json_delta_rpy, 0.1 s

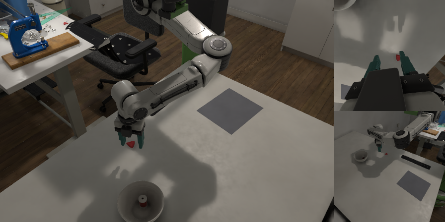R 694 239 898, 1 1 -100, 48 -88 -1, 57. Camera 1110 760 1690, -55 -47 -70, -65 76 0

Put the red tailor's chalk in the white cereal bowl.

{"arm": {"position": {"x": -10.3, "y": -14.5, "z": -8.5}}}
